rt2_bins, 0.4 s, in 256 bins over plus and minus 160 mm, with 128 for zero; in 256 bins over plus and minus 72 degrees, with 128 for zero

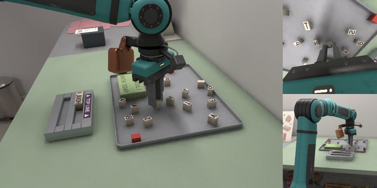R 747 12 37, 0 0 -100, -62 -79 0, 19. Camera 769 -464 349, -10 85 -52, 99 7 -8

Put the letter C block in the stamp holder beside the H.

0 118 126 157 128 128 106 255
